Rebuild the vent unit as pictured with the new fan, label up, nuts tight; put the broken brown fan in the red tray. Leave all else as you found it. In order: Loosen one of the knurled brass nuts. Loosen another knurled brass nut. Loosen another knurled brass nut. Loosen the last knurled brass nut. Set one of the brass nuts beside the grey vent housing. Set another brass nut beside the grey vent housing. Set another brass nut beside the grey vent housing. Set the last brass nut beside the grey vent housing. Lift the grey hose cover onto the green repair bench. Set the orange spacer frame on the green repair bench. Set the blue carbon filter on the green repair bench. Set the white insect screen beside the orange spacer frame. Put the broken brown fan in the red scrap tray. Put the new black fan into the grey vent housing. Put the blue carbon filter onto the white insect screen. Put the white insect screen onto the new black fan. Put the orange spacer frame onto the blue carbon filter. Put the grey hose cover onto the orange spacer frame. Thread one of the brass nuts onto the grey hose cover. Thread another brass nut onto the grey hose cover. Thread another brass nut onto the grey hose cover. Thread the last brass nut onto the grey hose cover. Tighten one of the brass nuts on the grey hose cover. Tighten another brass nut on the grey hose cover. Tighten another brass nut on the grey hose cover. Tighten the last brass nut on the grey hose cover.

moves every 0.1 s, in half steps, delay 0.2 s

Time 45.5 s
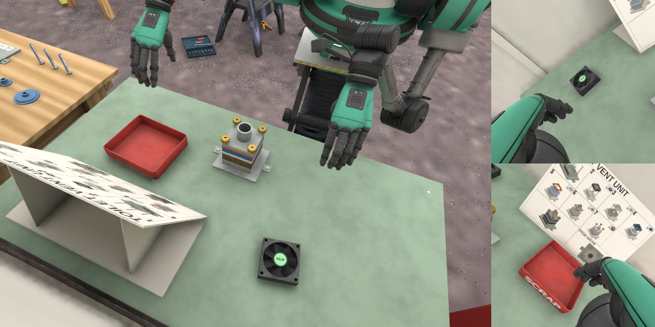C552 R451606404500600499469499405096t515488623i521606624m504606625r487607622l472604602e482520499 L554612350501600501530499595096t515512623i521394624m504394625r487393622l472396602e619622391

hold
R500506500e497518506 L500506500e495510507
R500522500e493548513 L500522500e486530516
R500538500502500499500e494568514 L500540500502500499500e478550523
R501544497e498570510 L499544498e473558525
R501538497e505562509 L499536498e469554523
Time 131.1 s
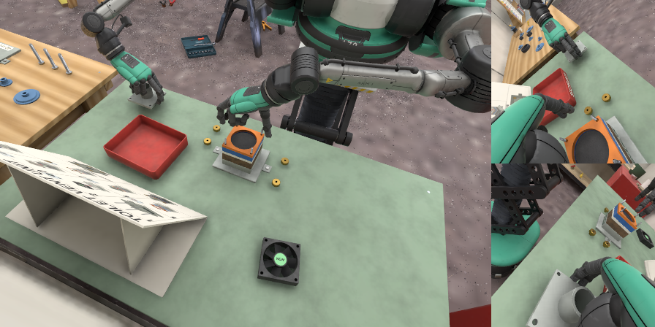C552 R430639419500600498592500461079t515499626i523593626m506593625r490543556l478542551e461568484 L507617367500600500592500461096t515512623i524395625m507394625r491459566l479461559e612567354

R502514499502500499500 L500514500t500497501i500502501m500503500
R502526499501500497500 L499530498
R501526497501500497500 L499538498
R501518497t499516502i500492501 L500536500e500510500
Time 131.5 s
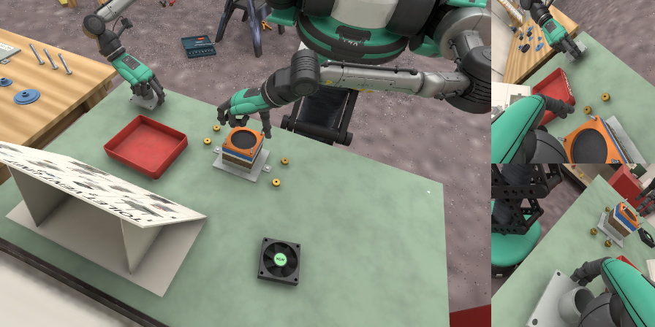C552 R431642419500600499592499461079t515499626i523593626m506593625r490543556l478542551e460569482 L507621367500600500592500461096t515510624i524397625m507396625r491459566l479461559e612569354

R502514499 L501532502
R501512502t499517501i500491501 L501522502
R501508502 L500512500
R500502500
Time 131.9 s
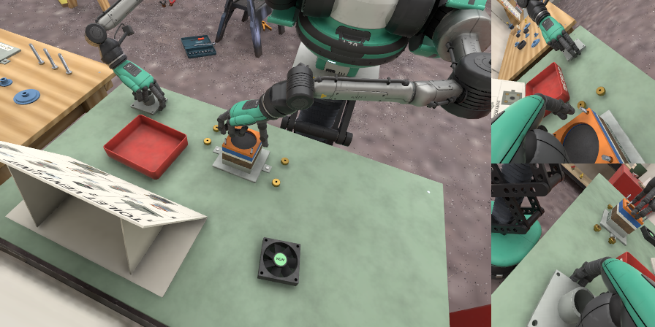C552 R431646418501600499592499461079t514499626i523593626m506593625r490543556l478542551e460570481 L507628367500600500592500461096t515509624i524397625m507397625r491459566l479461559e612571354

L500500500500498500500
hold
hold
R500500500t501513501i500494500m500493500 Lt500497500i500502500m500503500
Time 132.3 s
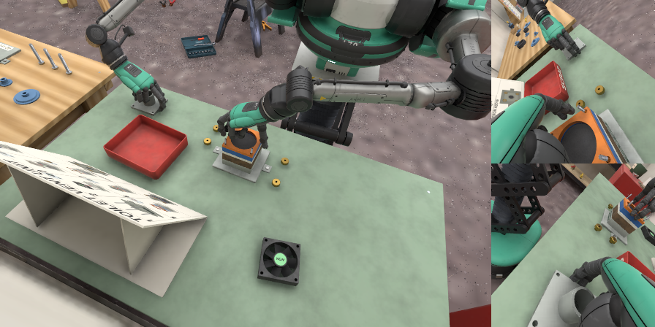C552 R431646418501600499592499461079t514499625i524593626m506593625r490543556l478542551e460570481 L507628367500600500592500462096t515509624i524397625m507397625r491459566l479461559e612572354

R500498500t500504501i500498500m500498500 Lt500491500i500508500m500508500
Rt500499500i500501500m500501500 Lt500488500i500511500m500512500
Rt500499500i500501500m500502500 L500500500500502500500t500488500i500511500m500512500
R500494500t500499500i500502500m500502500 Lt500497501i500500501m499500500
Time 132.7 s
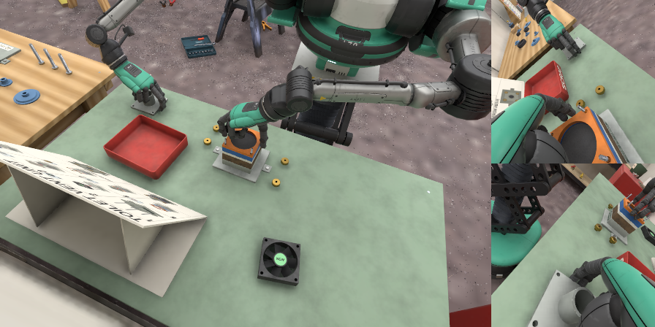C552 R431646418501600499592499461081t514497625i524593626m506593625r490543556l478542551e460570481 L507628367500600500592500462084t515502624i523404626m507402625r491459566l479461559e612571354

R500486500t500498500i500502501m500502500 L500498500500498500500t500489501i500503501m500502500r499500498l500500499
R502466499t500495499i500506500m500507500r500499501l500499501 Lt500480501i500507501m500506500r499500497l500500497
R502448499t501494499i500508499m500511500r500497503 L502500499500502500500t501478501i499510501m500510500
R500438500t501495499i500507498r500498506l501498505 Lt501479500i499511501m500511500r500500497l501500497
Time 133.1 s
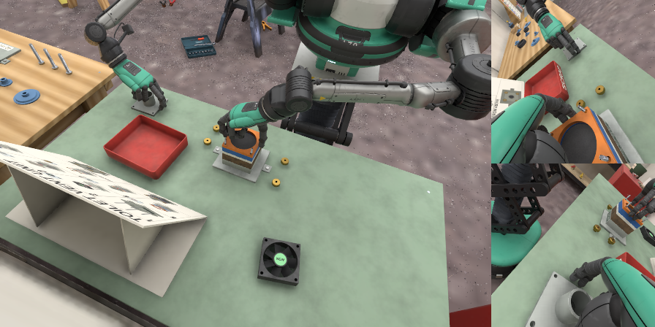C552 R431644418501600499592499461087t514495625i524597627m506596625r490543556l478542551e460570481 L507628367500600500593500462080t515500625i524405626m506405625r490459565l479461559e612572354

R504442498t501496499l501499503 L501498502500500500500r500500497
R522458486i500503499r500500503l501499505 L501494502t500480500l501499498
R542474472r500500502l500499504 L500488500r500499497l500500498
R562478459r500500502l500499504 L500474500
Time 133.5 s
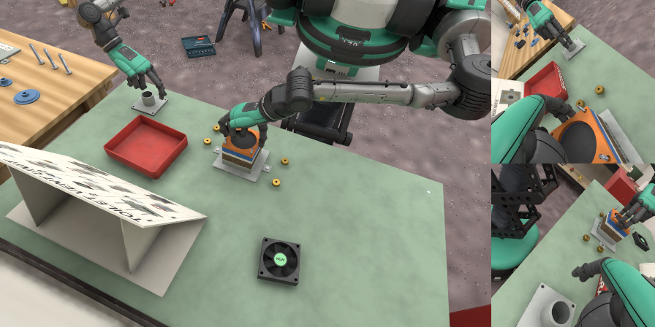C552 R433631417501600499592499460096t515489623i524605625m506606626r490540562l479540555e461567485 L507628367500600500592500461079t515499625i523405626m506405626r490460561l479460555e612571354

R575474450r500500502l500500502 L500462500r500499497l500500498
R583470443r500500502e498508501 L501456502
R585470443r500500502 L504458498
R586470440 L519472479r500499498l500499499
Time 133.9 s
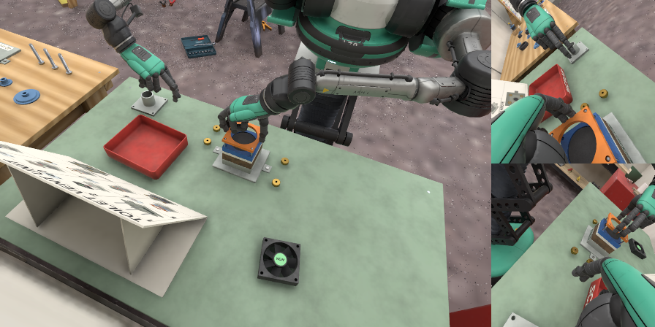C552 R446626408500600500592500461096t515488623i524605624m506606625r490540564l478539559e461567486 L507622367500600500592500461079t515499625i523405626m506405626r490459558l479460553e612570354

R587474442 L537492454
R587470442 L555496429
R587470442498500501500 L570498412e561506487
R587476442 L576502407e560506489
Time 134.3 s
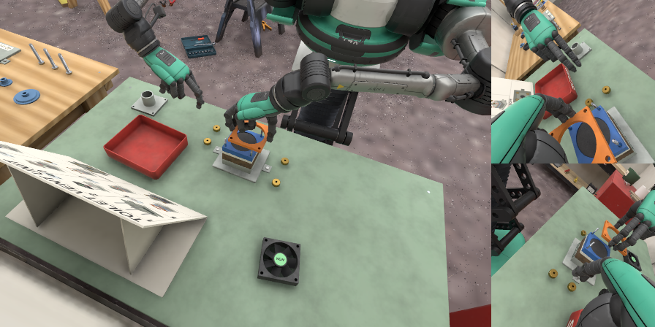C552 R467619394500600500592499461096t515488623i524605624m506606625r490540566l479539559e460568481 L514617358500600500592500461079t515499625i523405626m506405626r490458556l478459551e619568352

R587484442 L576508407e555514494
R588490439 L570534412e546526497
R588498439 L563562420e533536499
R584502441 L555578429e523540501
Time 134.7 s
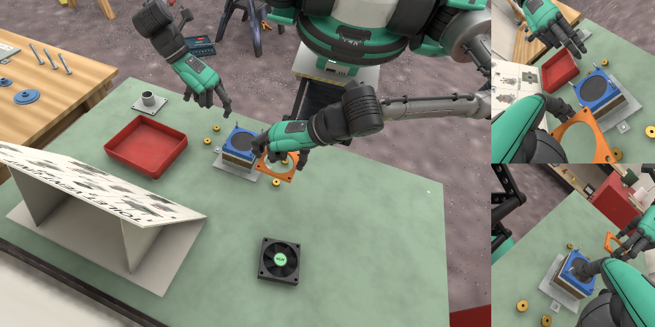C552 R486615380500600499592500461096t515488623i524605624m506607625r490540566l479539559e457570470 L530620338499600500592501461079t515499625i523405626m506405626r490458556l478459551e631572350

R580502445498502501500 L548578437e515538503
R566502457 L534570458e506534503
R548500471 L519554479e502526504
R526500484 L507528492e499512503
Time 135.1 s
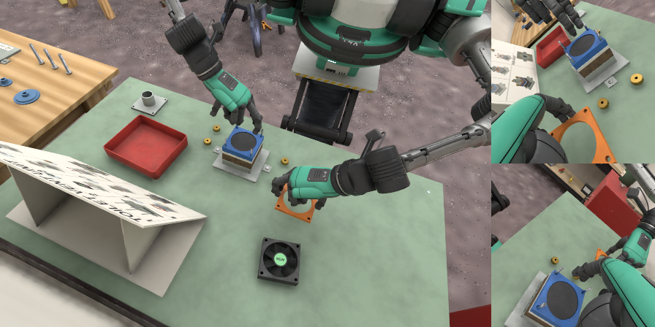C552 R503616368499600499592500460096t515488623i524605624m506607625r490540566l479539559e456573455 L541637324500600501592500461079t515499625i523405626m506405626r490458556l478459551e635580351

R507500496
hold
hold
R500520500t500502501i500498501m500497500 L500512500498500501500
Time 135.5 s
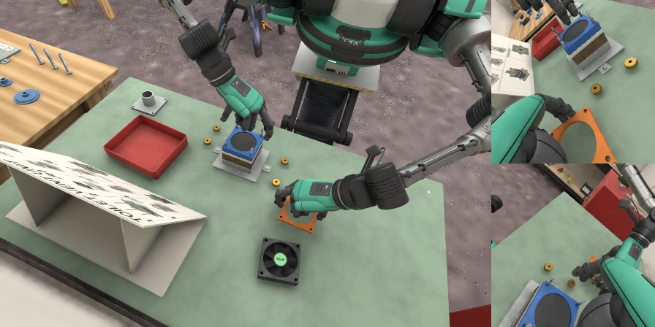C552 R506616366499600499592500460096t515488623i524605624m506607625r490540566l479539559e456573452 L542641323500600500592500461079t515499625i523405626m506405626r490458556l478459551e635582351

R500540500t500504501m500498500 L499526498
R498550501t500510503i500495502m500495501r500500498l500500498 L500528500
R498548501500498500500t500502501i500499501m500499500r499500500l501500500 L500518500
R500540500t500498500r500500501 L500514500
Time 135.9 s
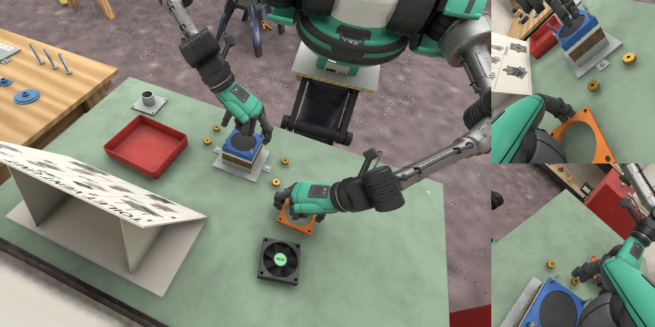C552 R506623366500600499592500460095t515493625i524603625m506604626r490540565l478539559e456575453 L542645323500600500592500461079t515499625i523405626m506405626r490458556l478459551e634584352

R500530500i500502499l500500501 L500512500
R501516502t500497499 L500508500
hold
R500500500
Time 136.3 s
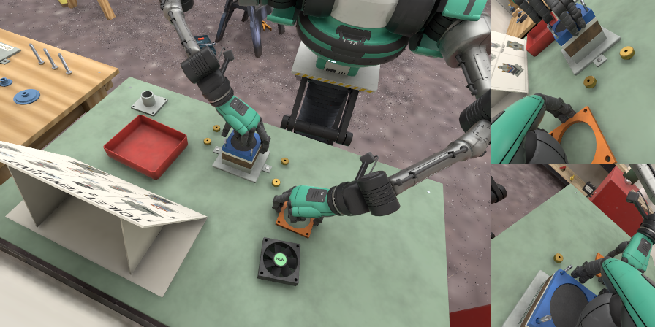C552 R506630366500600499592500461096t515491624i524603625m506603626r490540566l479539559e456576452 L542648323499600499592500461079t515499625i523405626m507405625r490458556l478459551e634585352

hold
L500502500500500500500
hold
Rt500508501i500493501m500495500 L500500500t500490501i500506501m500505500
Rt500514501i500487501m500489500 Lt500499500i500500501m500501500
Rt499513500i500488500m500488500 L500498500t500501500i500499500m500499500
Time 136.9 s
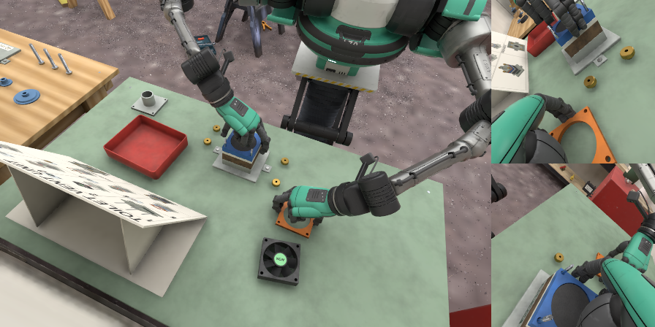C552 R506630366500600499592500461094t516492624i524601625m506602625r490540566l479539559e456576452 L542648323499600499592501461079t515499625i524405626m507405625r490458556l478459551e634585352

R500498500500502500500i500503500m500489500 Lt500501500i500498500m500498500
Rt500503501i500499501m500499500 L501496502t500501500i500498499m500498500
Rt500511502i499494501m500496500r500500497l500500498 L501492502t500502500i500497500m500497500
R500498500500498500500t501520501i499489500m500491499l501500497 L500478500t500509499i500492499m500492500r500500503l500500502
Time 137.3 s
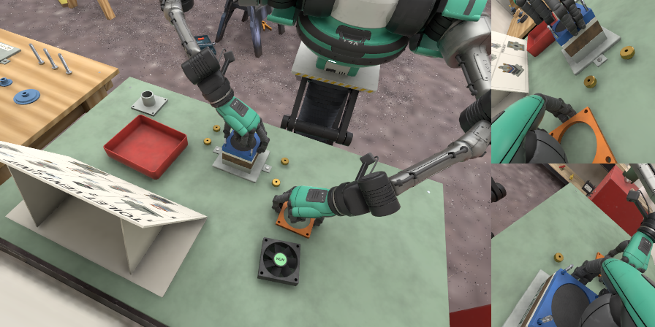C552 R506630366500600499592500460082t515499624i524597626m506595626r490540566l479539559e456576452 L542647323499600499592500461084t515502625i524403626m507403625r490458556l478459551e634585352

R500500500500500500500t501521500m500490499r500500497 L500458500t500509499m500492500r500501504l500501503
Rr500500497l501501497 L499454503t500507499i500496499r500502507l501503504
Ri499490501m500490500r500500497 L499464503i500498499l501501505e504478495
R501496502r500500497l500500498 L495470507r500501504
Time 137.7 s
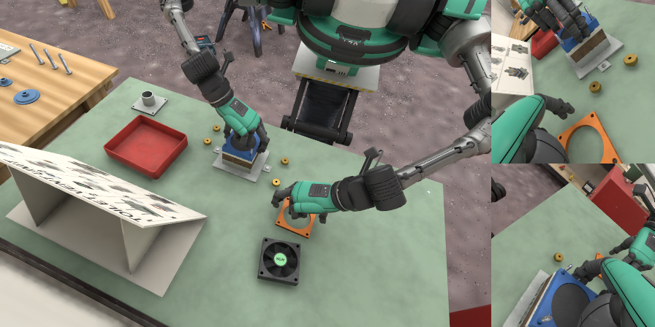C552 R506630366500600499592500460079t515501625i524595625m506595625r491540562l479540556e456576452 L542640323499600499592500461096t515511623i524395625m507395626r490459561l478461554e635582351

R501490502r500500497l500500498 L491472514i500499500r500500502l500499503
R500480500 L482464523r500500502l500500502
R500468500i500490501r499501498l500501498 L477458530
R501460502 L474454536
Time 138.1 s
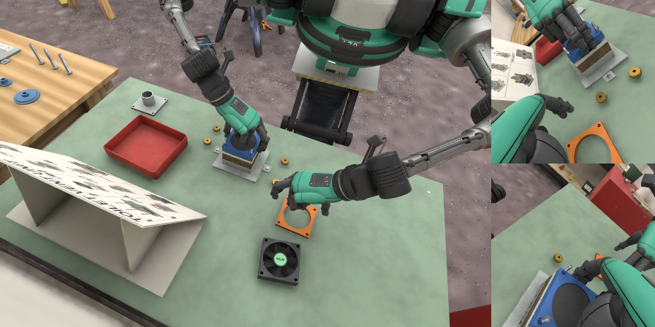C552 R506629366500600499592500460079t515501625i524595625m506595625r491540559l479540554e456576453 L540635325499600499592500461096t515512623i524394624m507394626r490460565l479461559e635579351

R501458502 L472454537
R500458500r500501498l500501499 L470454538e486472498
R500458500 L471456540e484470499
R488468511 L468460543
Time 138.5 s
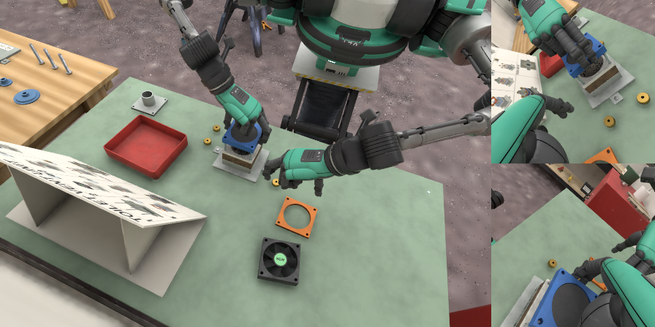C552 R506619366500600499592500460079t515501625i524595625m506595625r490541557l478541552e456574453 L533624334499600499592500461096t515512623i524394624m507394626r490460566l479461559e633574350

R466484526t501520500r500502499 L464470548
R442496548 L460482550
R419498565500498500500 L458492553
R403502575 L458498553
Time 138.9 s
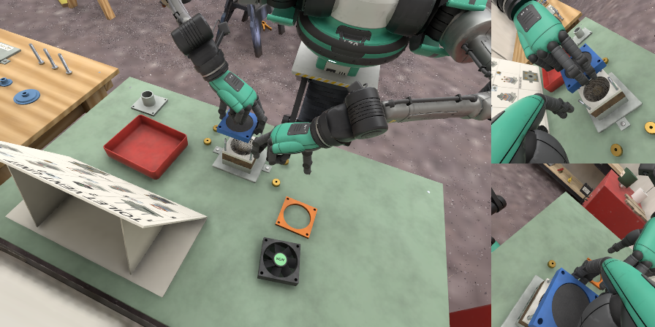C552 R499615372500600499592500460079t515501625i524595625m506595625r490543556l478542551e456572460 L526617344499600500592500461096t515512623i524394624m507394625r490460566l479461559e628570351

R401508578 L460500554e466490504
R404524576 L460500552e467488506
R409546572502500499500 L460502552e465492507
R415562566 L463502546502500499500e463494508
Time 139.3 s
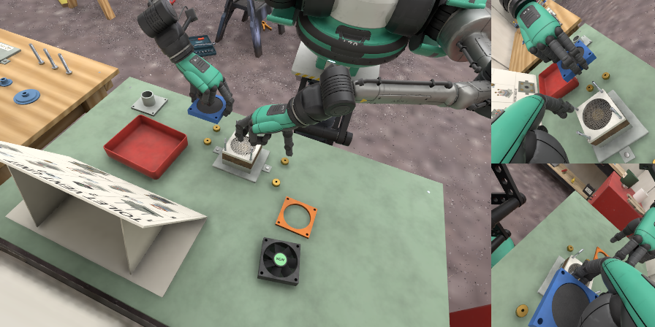C552 R478618389500600498592500461079t515501625i524595625m506595625r490543556l478542551e459569479 L516617355499600499592500461096t515512623i524394624m507394625r490460566l479461559e621568352

R423572560 L467500540
R442572545 L473500534
R468564525t502519500 L481500528
R488546511 L489500517
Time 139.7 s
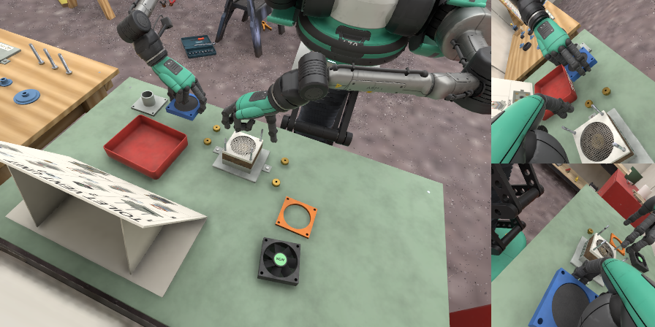C552 R462633401500600499592499460079t515501625i524595625m506595625r490543556l478542551e461567486 L509617365500600500592500461096t515512623i524394624m507394625r490460566l479461559e614567353

L495500507
R502502499
R502498499
hold
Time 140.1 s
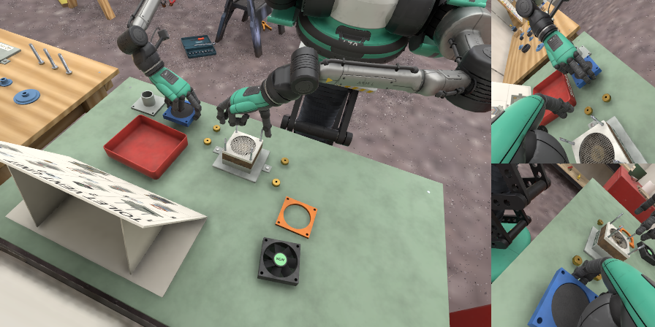C552 R460639403500600499592500461079t516501625i524595625m506595625r490543556l478542551e461567485 L507617367500600500592500461096t515512623i524394624m507394625r490460566l479461559e612567354

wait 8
Rt499519500i499489501
hold
hold
hold
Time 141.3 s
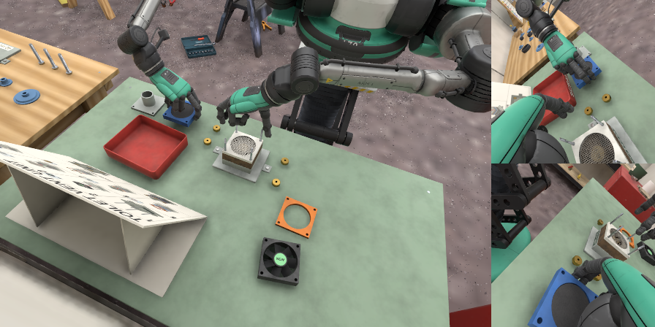C552 R460639402500600499592500461079t516501625i524595625m506595625r490543556l478542551e461567485 L507617367500600500592500461096t515512623i524394624m507394625r490460566l479461559e612567354

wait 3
R500514500496500502500 L502522499t500497501i500503501m500502500
R500528500495500503500 L502548499
R501528502495500503500 L500562500t500498501
R502520499 L500560500e498524501
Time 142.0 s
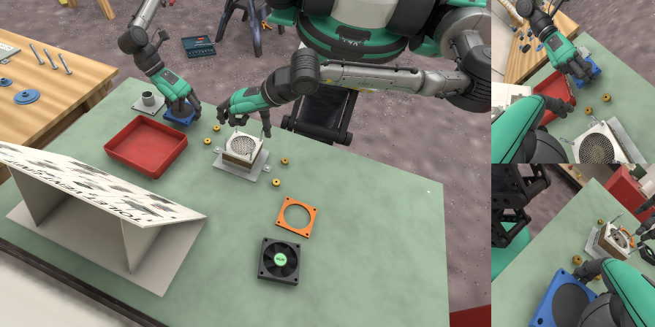C552 R460640402499600498592500461079t515501625i524595625m506595625r490543556l478542551e461567485 L507619367500600500592500461096t515511623i524395624m507395625r490460566l479461559e612568354

R500516500 L502548499
R500514500 L500534500
R501508502 L500518500
Rt501520500
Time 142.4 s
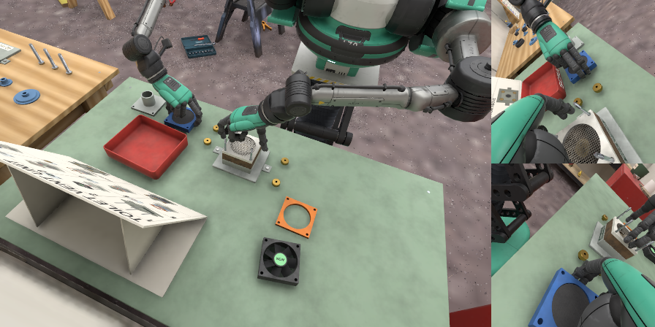C552 R460645402498600496592500461079t515501625i524595625m506595625r490543556l478542551e461568484 L507632367500600500592500461096t515510624i524397625m507396625r490460566l479461559e612573354

hold
hold
R500500500t501510501i500495501m500495500 Lt500494501i500506501m500505500
Rt499500500i500499500m500499500 Lt500488501i500512501m500511500
Rt500499500i500501500m500501500 Lt500488500i500511500m500512500
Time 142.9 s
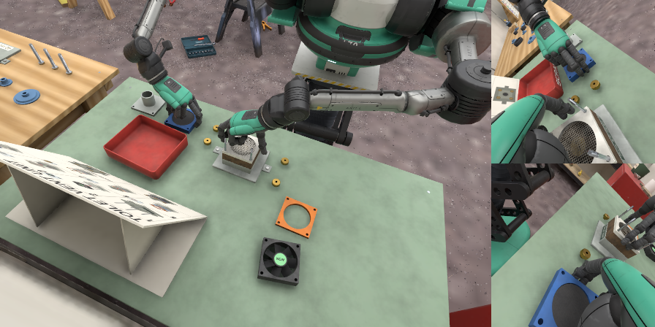C552 R460646402498600496592500461079t515501625i524595625m506595625r490543556l478542551e461568484 L507634367500600500592500461096t515509624i524397625m507396625r490460566l479461559e611575354

R500498500t500499500i500502500m500502500 Lm500512500
R500494500t500499500i500502500m500502500 Lt500502500i500499500m499500500
R500486500t500498500i500503500m500503500 Lt500495502i499503501m499503500r500499498l500500498
R501468502t500492499i500506500m500508500r500498504l500498502 Lt501485503i499507502m500507500r500500497l501500497
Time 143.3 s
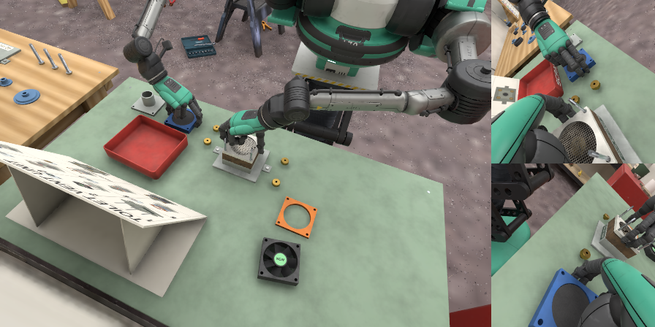C552 R460646402498600496592500461084t515498624i524597625m506597625r490543556l478542551e461568484 L507634367500600500592500461081t515501625i524406625m507406626r490460566l479461559e611575354

R503454501t500491499i500507499m500509500r500499504l501498503e506500515 Lt501482502m500509499r500500497
R502456499t500493499i500505499m500506500r500498507l501498506 Li500508501m500510500r500500497l501499497
R501468497 Lr500500497
R506468495r500499505 L501496502r500500497l500500498
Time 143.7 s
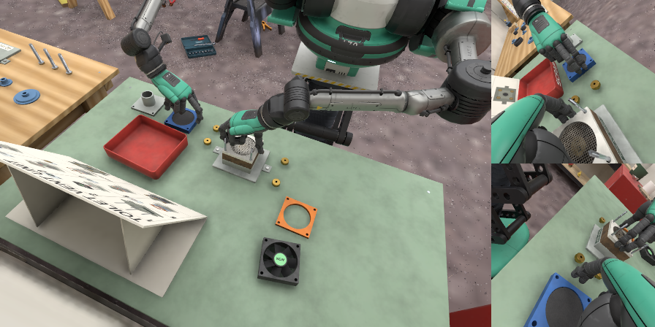C552 R460640402498600496592500461096t515491624i524604625m506604625r490541559l478540553e462567486 L507634367500600500592500461080t515501626i523406626m506406625r490460563l479461557e611575354

R513460491r500500502l500500502 L501488502t500485501m500510499r500500497l500500498
R525456483r500500502l500500502 L500472500l500500498
R535458475 L502458499
R543460469 L502452499t500484502r500499498l500499498
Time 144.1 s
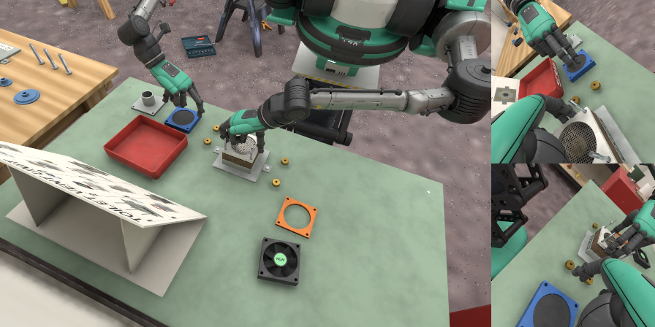C552 R462631401498600496592500460096t515488623i524606624m506606625r490540565l479539558e462567487 L507632367500600500592500461079t515501626i524406626m506406626r490460559l479460553e612573354

R545460465502500499500 L502452499
R547462465 L503452501e506472499
R547462465 L506454499t500484501i500509501r499499499l500499499
R549468464 L525470492
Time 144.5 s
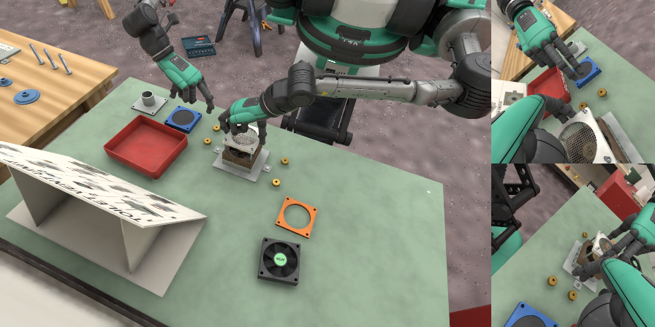C552 R470623395498600496592500460096t515488623i524606624m506606625r490540566l479539559e461567484 L507624367500600500592500461080t515501626i524406626m506406625r491459557l479459552e612570354

R552474462 L548488480
R554486461502500499500 L576498468i499508500r500498499
R556494460 L596500459e592500486
R557498457 L605500455e602500492
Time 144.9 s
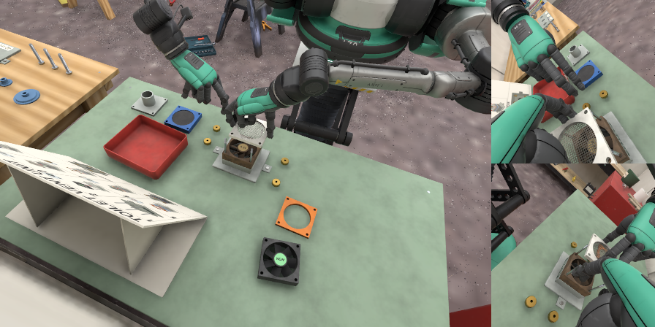C552 R481616387498600496592500461096t515488623i524606624m506606625r490540566l479539559e459569478 L513617365500600500592500461079t515501626i524407626m507407625r490458556l478458551e618567352

R555500458 L605508455e601510500
R554502461502500499500 L596536459e589524506
R552500462 L585564463e577532510
R547500465 L573580467e560538512
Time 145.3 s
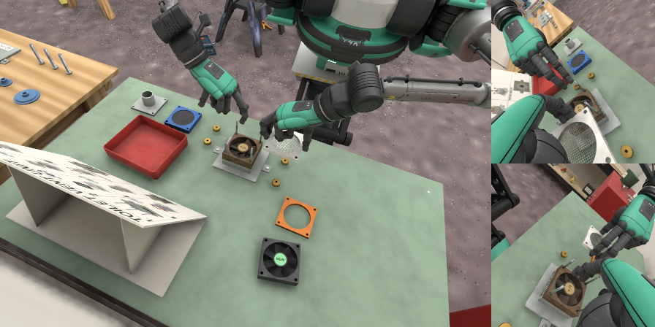C552 R493616378499600498592500461096t515488623i524606624m506606625r490540566l479539559e456571467 L534618355499600500592501461079t514501626i524407626m507407625r490457555l478458551e639568351

R541502470 L563586474e549538513
R533500476 L548570480
R523500484 L537552485
R513498491 L520526490
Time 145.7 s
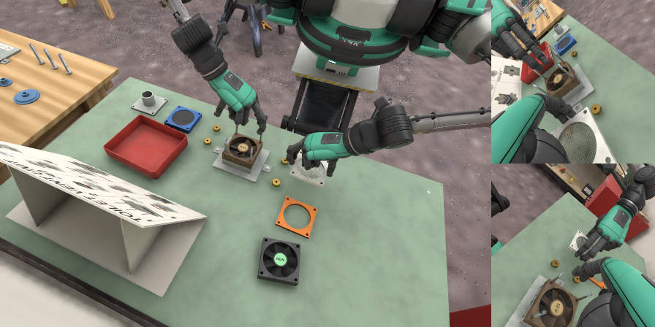C552 R504616369499600499592500461096t515488623i524606624m506606625r490540566l479539559e456574455 L552636348500600500592501461079t514501626i524407626m507407625r490457555l478458551e655577354

L505508497
hold
hold
hold
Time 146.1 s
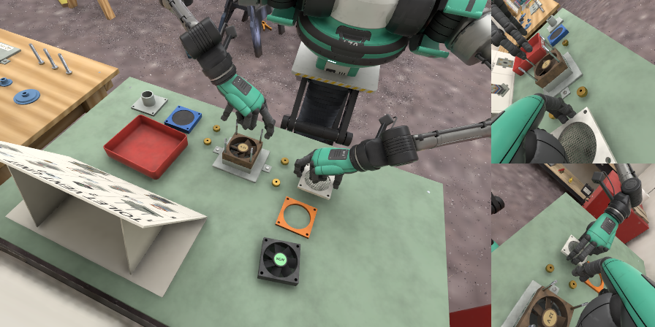C552 R507616367499600499592500461096t515488623i524606624m506606625r490540566l479539559e456574453 L556641346500600500592500461079t514501626i524407626m507407625r490457555l478458551e657579354

R500528500t500502501i500497501m500497500 L498512501498502501500
R500558500t500504501i499498501m500498500 L498526501499502503500
R498572501t500510503i499495502m500495501r500500498l500500498 L498526501
R498572501t500502501i500499500m500499500r499500500l501500500e501510502 L497518499
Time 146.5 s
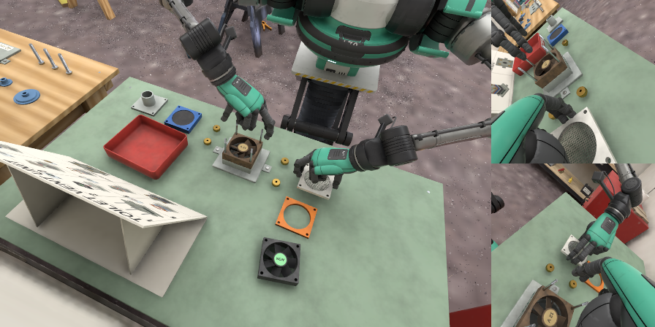C552 R507620367499600499592500461096t515489624i524604625m506605625r490540566l479539559e456576453 L555643346499600500592500460079t514501626i524407626m507407625r490457555l478458551e656580354

R501560502t500498500r500500501l500500501e500506500 L498514501
R501542502499500498500l500500501 L501514502
R501522502t500497499
Lt501482501m499510500
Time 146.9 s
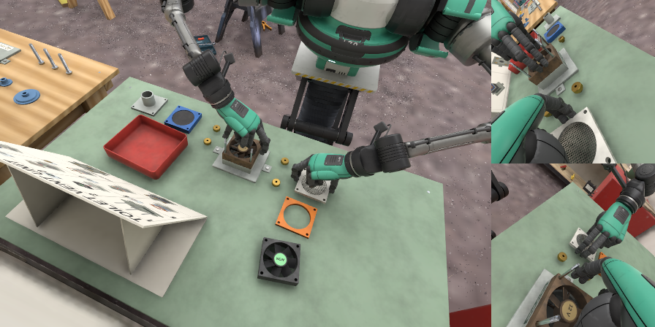C552 R507634367499600499592500461095t515493624i524602625m506603626r490540566l479539559e456578453 L555647346499600500592501460079t514501626i524407626m507407625r490457555l478458551e656582354

hold
hold
Rt500508501i500493501m500495500 Lt501491501i500504500m500505500
Rt500514501i500487501m500489500 L500500500t500500501i501500500m501500500
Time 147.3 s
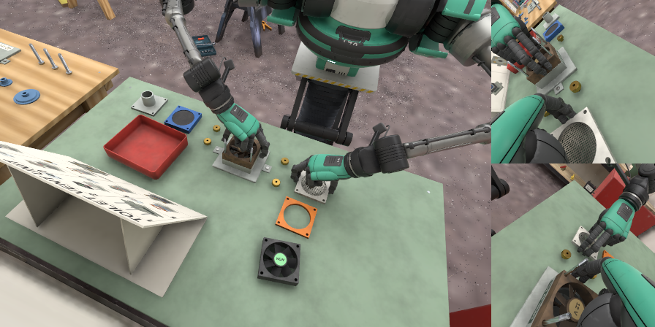C552 R507636368500600499592499461096t515490624i524603625m506603625r490540566l479539560e456578453 L555647346499600500592501460079t514501625i523407626m506407625r490457555l478458551e656582354

Rt500513500i500488500m500488500 Lt500501500i500499500m500499500
R499498498501502502500t500510500i500503500m500488500 Lt500501500i500498500m500498500
Rt500503501i499500500m500499500r500500499 L500494500t500501500i500498500m500498500
R500498500500498500500t501511502i499494501m500496500r500500497l500500498 L500486500t500502500i500497500m500497500
